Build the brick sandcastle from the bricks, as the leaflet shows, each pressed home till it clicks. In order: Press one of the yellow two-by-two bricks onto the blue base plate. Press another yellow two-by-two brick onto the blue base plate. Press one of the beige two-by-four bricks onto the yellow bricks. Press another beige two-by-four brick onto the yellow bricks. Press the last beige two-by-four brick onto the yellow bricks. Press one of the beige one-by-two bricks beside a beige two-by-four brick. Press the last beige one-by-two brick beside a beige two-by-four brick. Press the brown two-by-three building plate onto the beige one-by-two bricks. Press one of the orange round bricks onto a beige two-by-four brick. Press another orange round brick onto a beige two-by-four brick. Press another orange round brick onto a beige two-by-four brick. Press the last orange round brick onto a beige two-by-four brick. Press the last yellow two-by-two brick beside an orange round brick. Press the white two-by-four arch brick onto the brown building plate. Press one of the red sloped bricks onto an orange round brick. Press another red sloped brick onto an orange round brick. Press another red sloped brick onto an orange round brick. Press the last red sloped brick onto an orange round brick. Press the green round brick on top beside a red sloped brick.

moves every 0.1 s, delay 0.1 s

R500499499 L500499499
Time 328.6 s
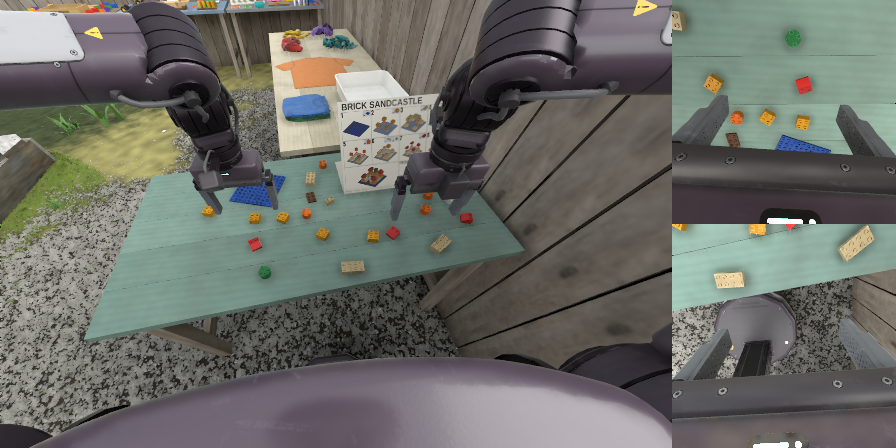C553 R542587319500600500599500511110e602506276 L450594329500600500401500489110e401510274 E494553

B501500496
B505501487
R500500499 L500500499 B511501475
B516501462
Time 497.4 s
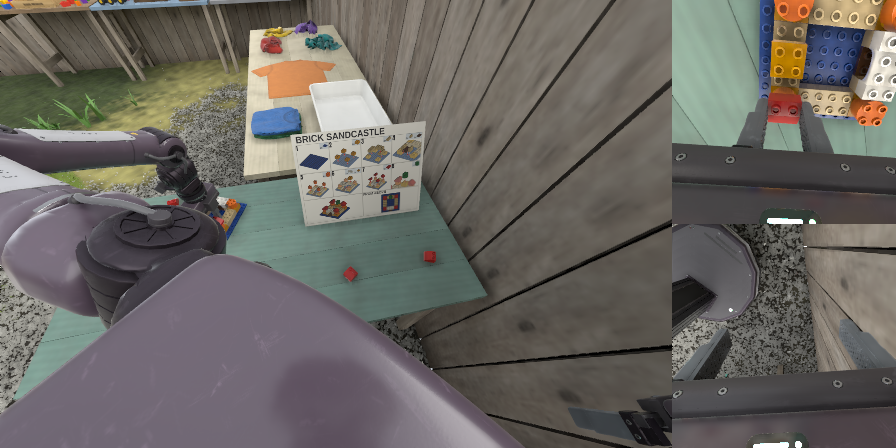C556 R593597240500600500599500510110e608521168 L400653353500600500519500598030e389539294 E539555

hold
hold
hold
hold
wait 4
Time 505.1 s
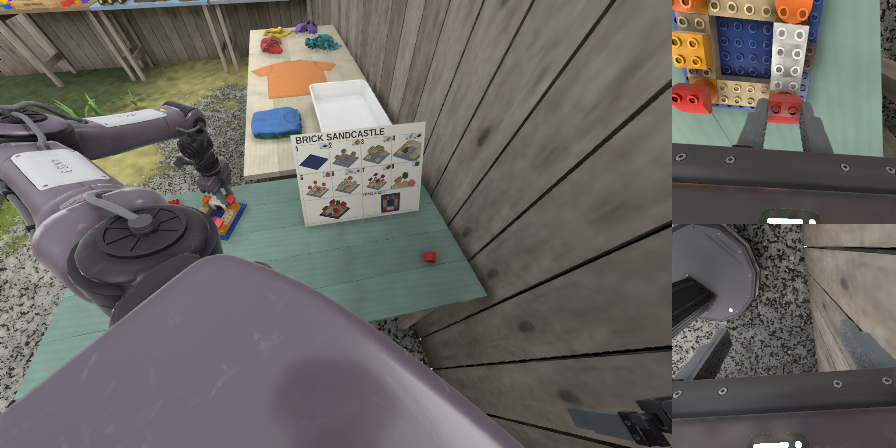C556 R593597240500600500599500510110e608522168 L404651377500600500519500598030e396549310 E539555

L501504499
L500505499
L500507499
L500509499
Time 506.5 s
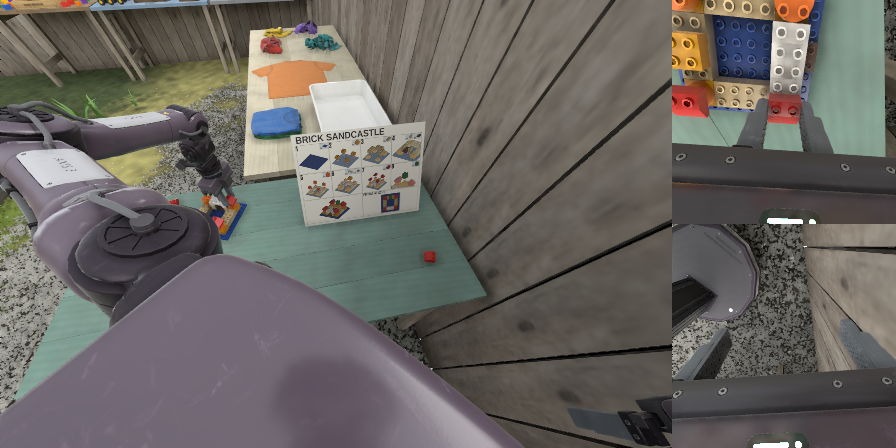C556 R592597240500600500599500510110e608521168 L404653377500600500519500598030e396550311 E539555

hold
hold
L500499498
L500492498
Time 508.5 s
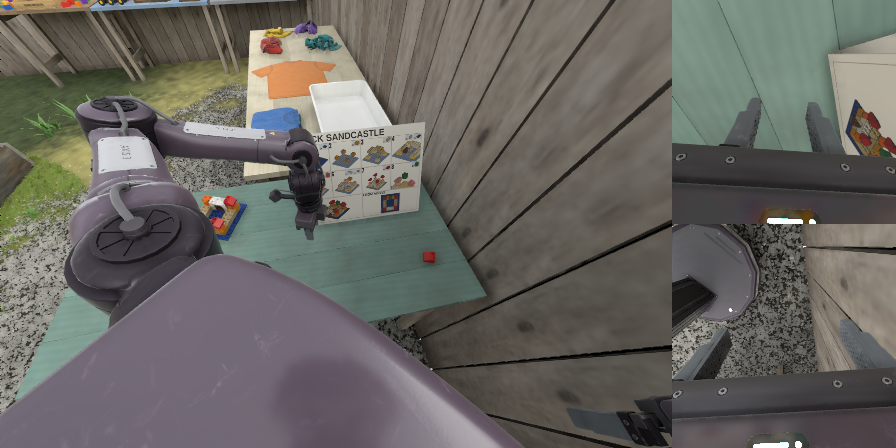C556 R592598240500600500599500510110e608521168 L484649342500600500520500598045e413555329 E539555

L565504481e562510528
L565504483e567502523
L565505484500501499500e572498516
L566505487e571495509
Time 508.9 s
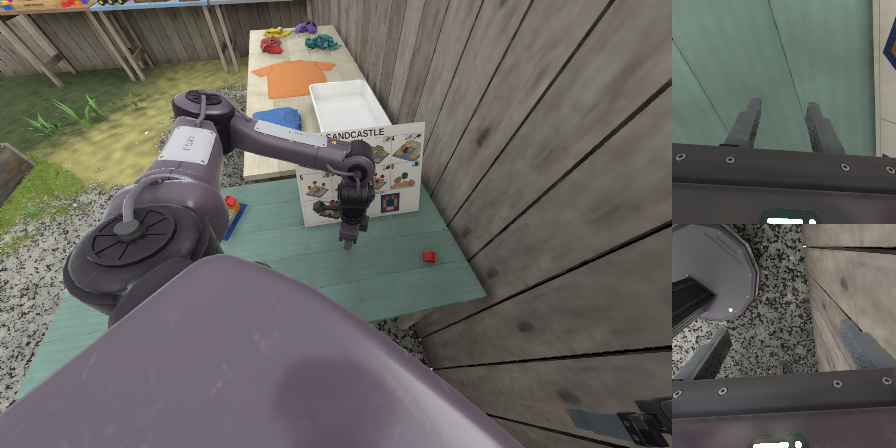C556 R592598240500600500599500510110e608521168 L512651335499600500520500598045e440558341 E539555

L566505488e570499501
L566505490
L566506491
L565507493
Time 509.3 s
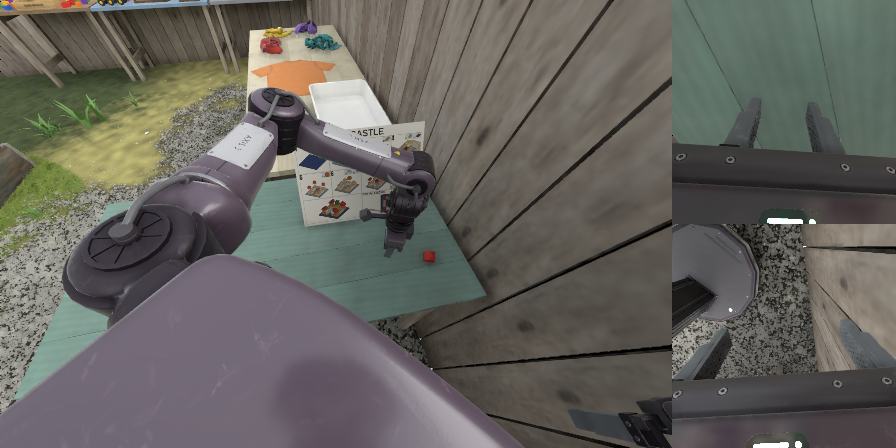C556 R592597240500600500599500510110e607521168 L541654330500600500520500598045e470558343 E539555

L566506495
L558506496
L544504497
L527502499
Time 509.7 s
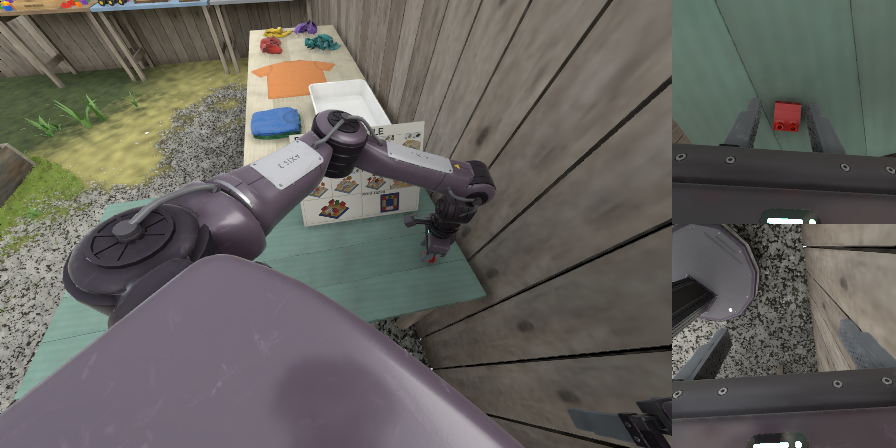C556 R592598240500600500599500510110e607521168 L568657328499600500520501598045e497562332 E539555

L510500500
hold
hold
hold
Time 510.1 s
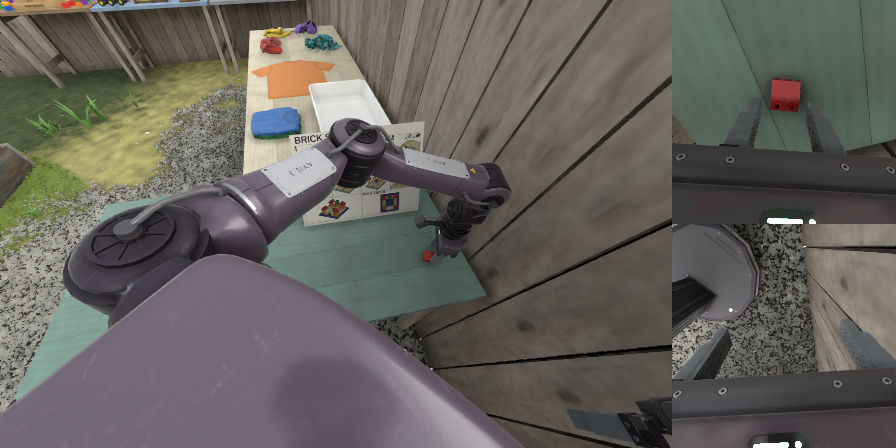C556 R592597240500600500599500510110e607521168 L573657329500600500520500598045e504563327 E539555

hold
L499507500500501500500
L499514500
L498515500
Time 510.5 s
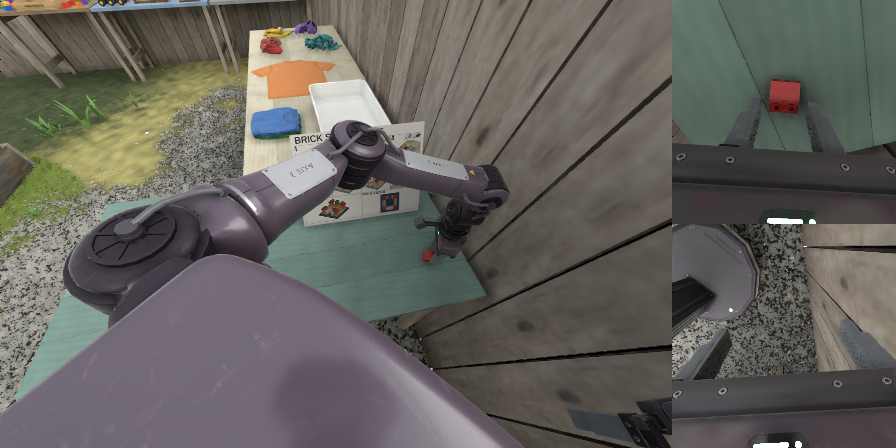C556 R592598240500600500599500510110e607522168 L573660329500600500521500598045e504563326 E539555

L498511500
L498506500
hold
hold
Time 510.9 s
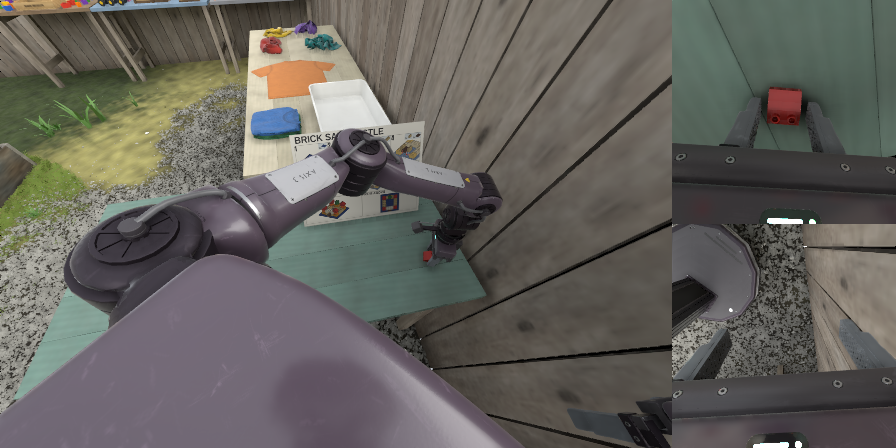C556 R592598240500600500599500510110e607521168 L573664329500600500521500598045e505566325 E539555

hold
hold
hold
L498498500
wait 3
L498499499500500500460
L498499499500500500460
L499499500500500500460
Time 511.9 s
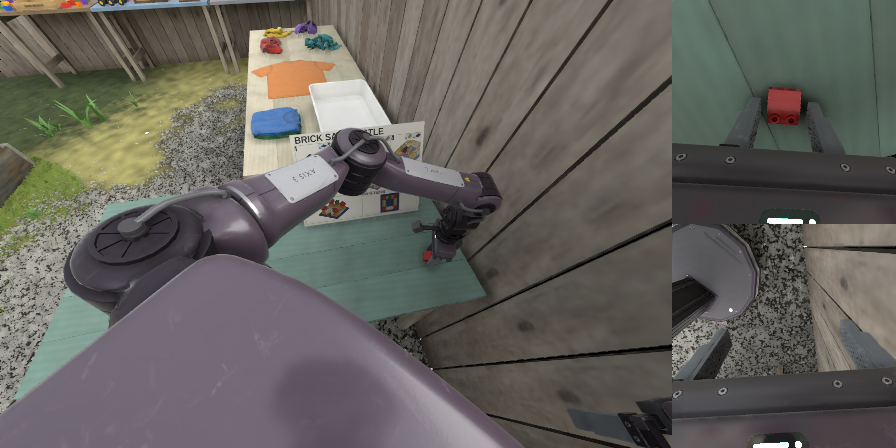C556 R592598240500600500599500510110e607522168 L573664329500600500521500598045e505566325 E539555

hold
L498500499500500500469
L498500499
L498497500
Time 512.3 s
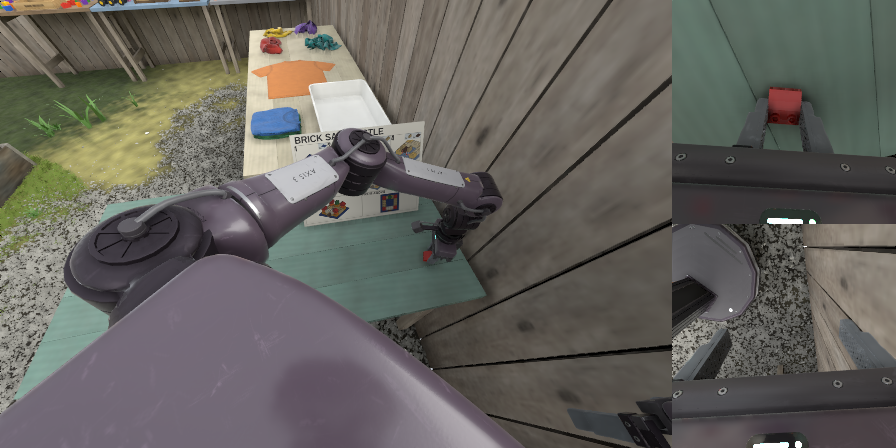C556 R592598240500600500599500510110e607522168 L573664329500600500521500598030e505566325 E539555

L498492500
L491485501e493489508
L477480503e479484519
L459478507e465479528
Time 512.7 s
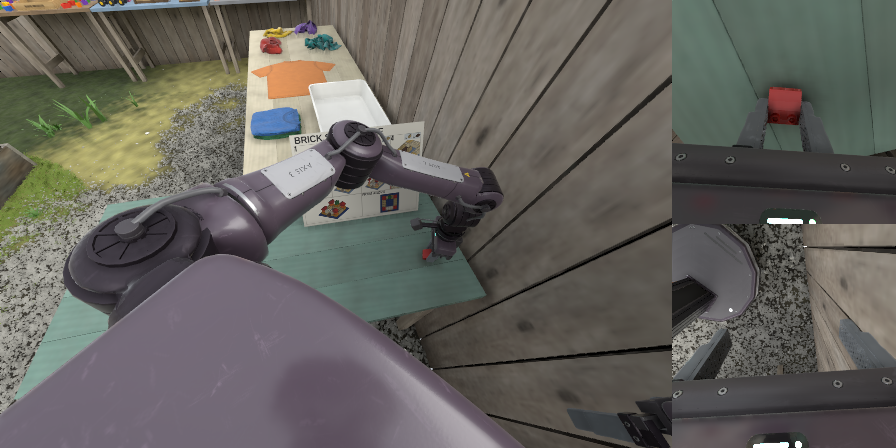C556 R592598240500600500599500510110e607522168 L570660329500600500521500598030e503564327 E539555

L442481509e448481532
L432485509e440486529
L430487509e436489521
Re502496503 L431487510e436489514
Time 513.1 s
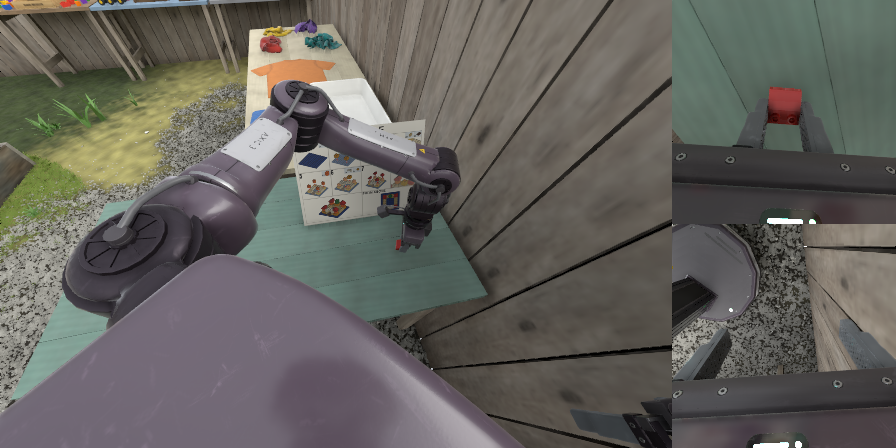C556 R592596240500600500599500510110e607521168 L545651333500600500521500598030e481555340 E539555

L431490510e436490508
L430492510
L431490511500499500500
L431492510
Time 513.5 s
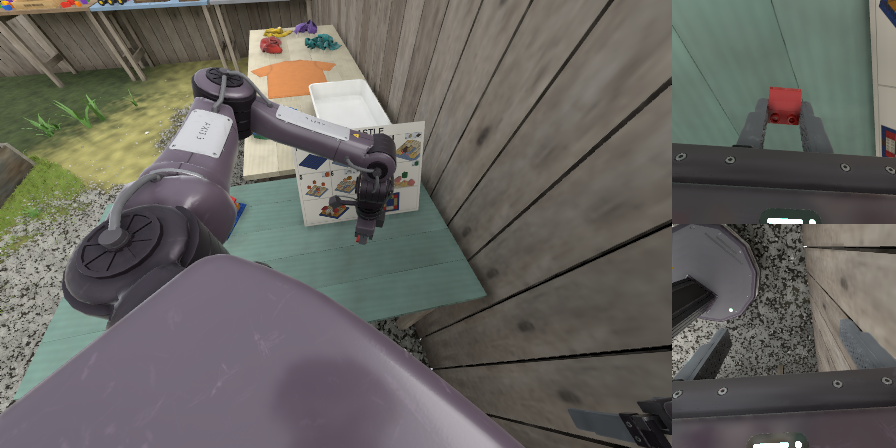C556 R592597240500600500599500510110e607522168 L515647337500600500521500598030e451551344 E539555

L431493510
L430494510
L431494510
L432495510
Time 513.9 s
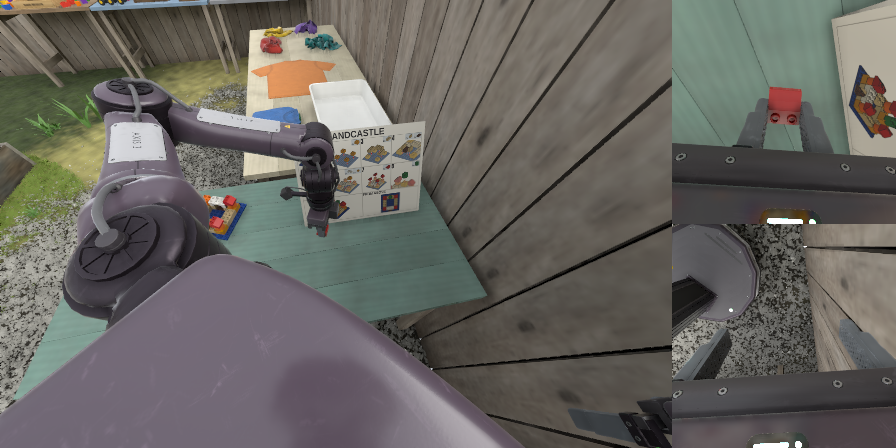C556 R592597240500600500599500510110e608522168 L485644342501600500521500598030e420551334 E539555

L431496510
L431497510500499501500
L431498509
L432499509e473495457
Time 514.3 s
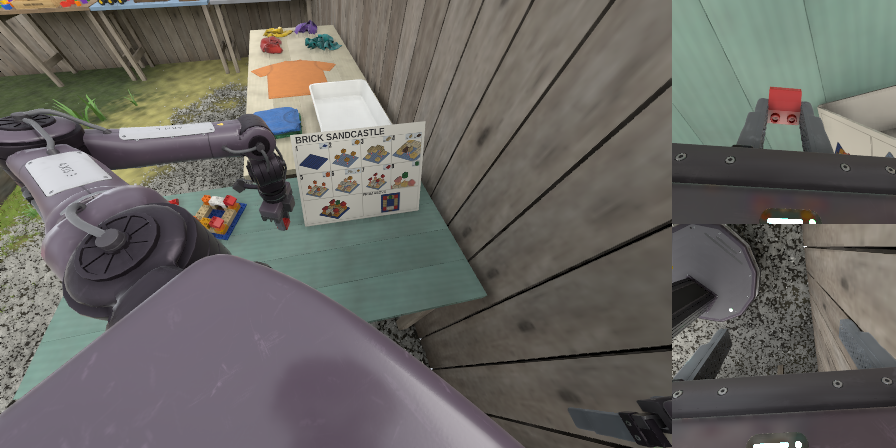C556 R592597240500600500599500510110e608522168 L455643346500600500520500598030e397553313 E539555

Re500498501 L433499509e481483463
L432499510e487480469
L432500510e492485476
L433501510e493491479
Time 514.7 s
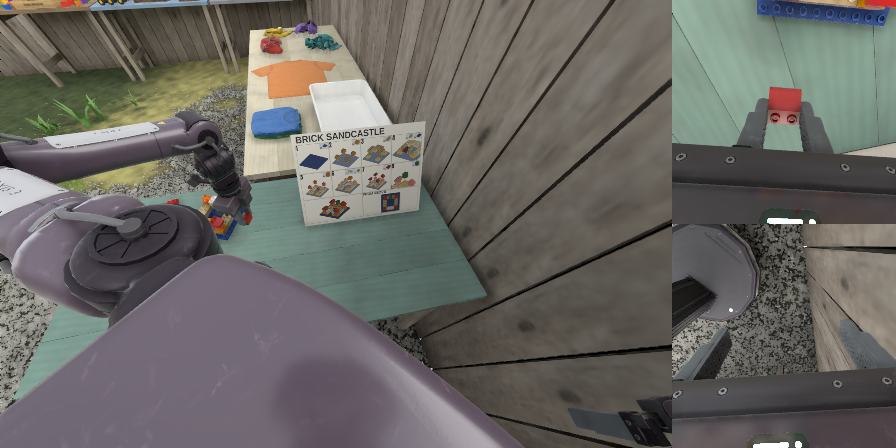C556 R592597240500600500599500510110e608521168 L425643351500600500520500598030e388547295 E539555

L432503510e496493486
L432504509500499500500e499496495
L432505509e500498500
L440509508e502500507
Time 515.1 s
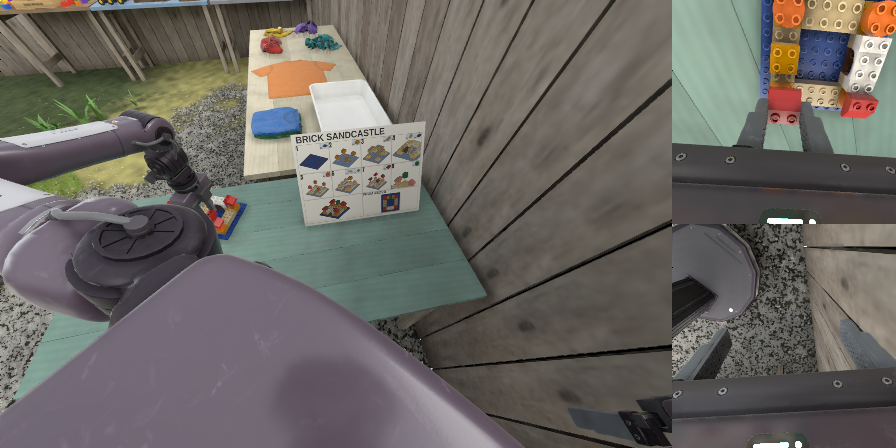C556 R593597240500600500599500510110e608522168 L395644355501600499519500598030e386544289 E539555

L454514506
L473513504
L489506501501500501500
hold
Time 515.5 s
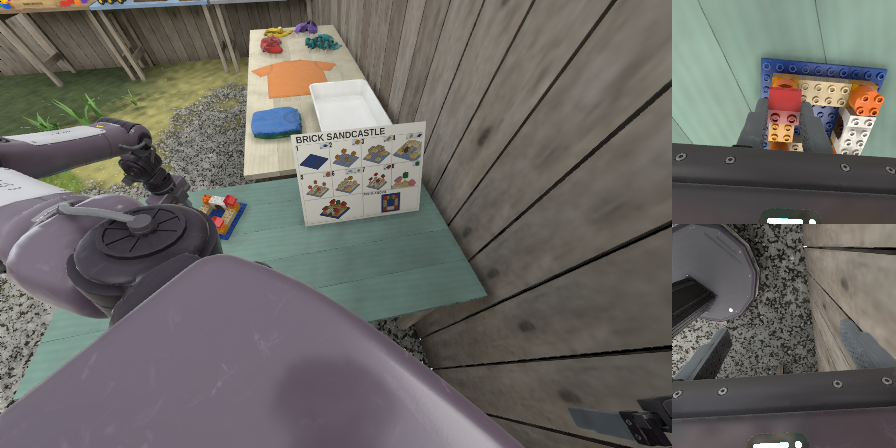C556 R593597240500600500599500510110e609522168 L377650358500600500519500598030e388545293 E539555

hold
hold
hold
hold
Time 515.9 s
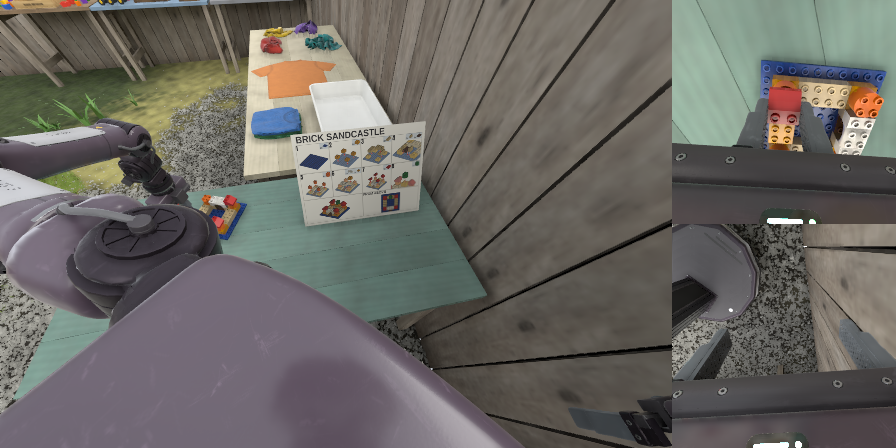C556 R593597240500600500599500510110e608522168 L377650358500600500519500598030e387545293 E539555

L502500499
hold
hold
hold
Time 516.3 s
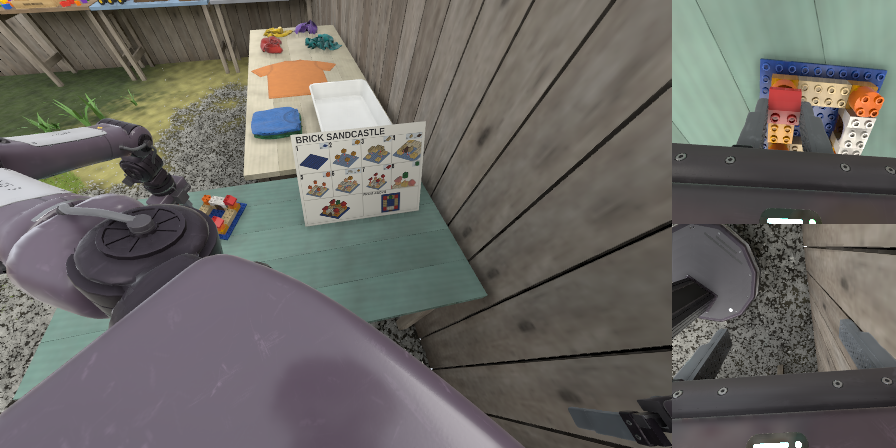C556 R593597240500600500599500510110e608522168 L378650358500600500519500598030e387545293 E539555

L500501498
L501503498
L501504499
L500504500
L500506499
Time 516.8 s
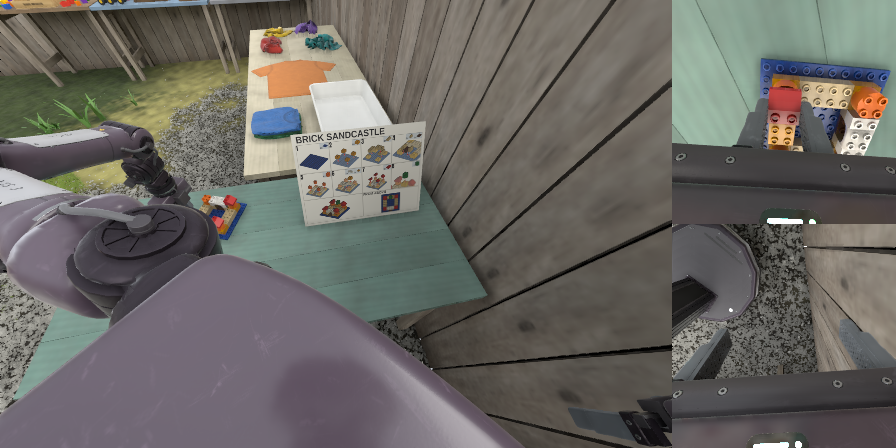C556 R593597240500600500599500510110e608522168 L378651357500600500519500598030e388545293 E539555

L500508499
L500510499
L500512499
L500509499
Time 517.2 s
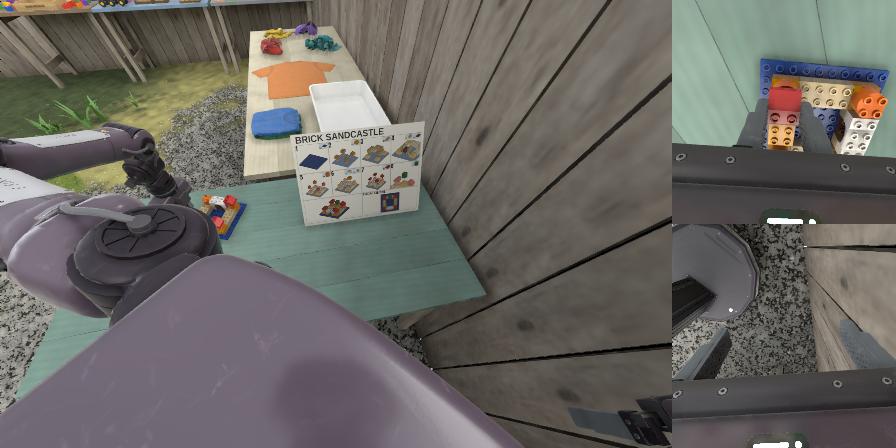C556 R592598240500600500599500510110e608522169 L377652358499600501518499598030e387545295 E539555

L500506499
L500505499
hold
hold
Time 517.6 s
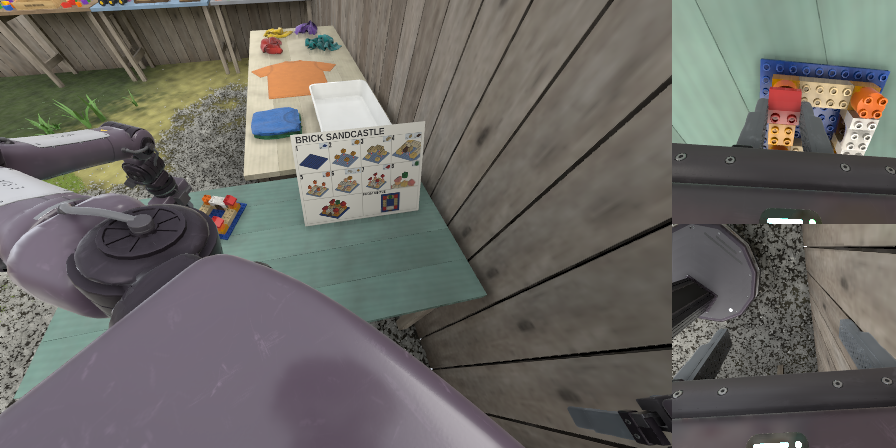C556 R593597240500600500599500510110e608521169 L377651358500600501519500598030e387545294 E539555

L500500499
L500497499
L499497500
hold
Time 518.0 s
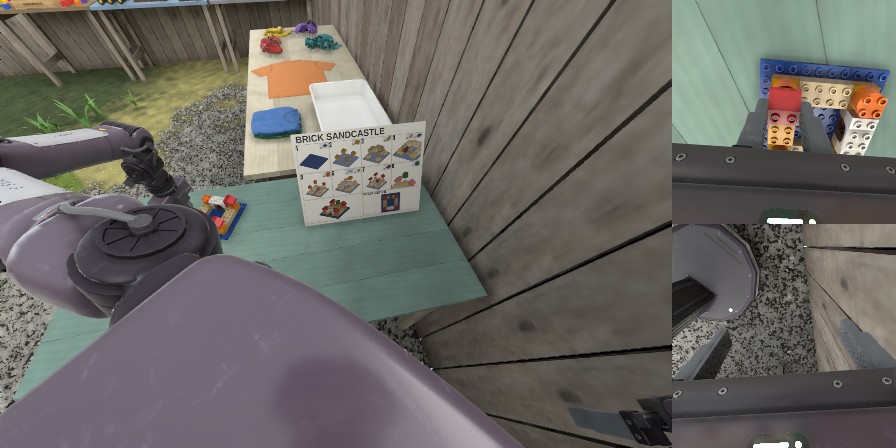C556 R593597240500600500599500510110e608521168 L378651357500600500519500598030e388545293 E539555

L500501499
L501504498
L501505499
L500506499
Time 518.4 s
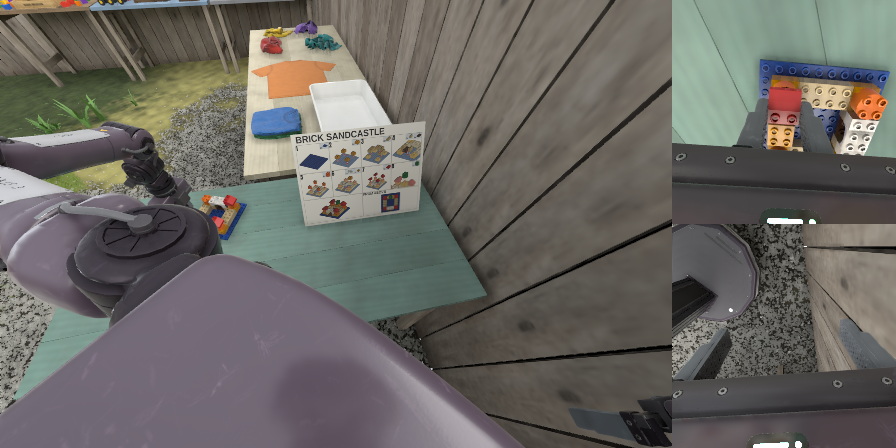C556 R593597240500600500599500510110e608522168 L377652358500600500519500598030e388545294 E539555

L500508499
L500508499
L500504499
L500501499
